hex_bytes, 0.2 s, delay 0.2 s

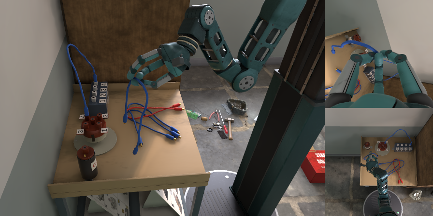R -55 377 609, -87 44 -22, -45 -53 72, 5, tips 0 -9 152, 9 5 153, 11 -7 130. Base. Camera 705, 3 62 79, 100 -5 0

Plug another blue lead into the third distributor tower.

83B7BF8188327FD812FFF800800800800800800800800800800800800
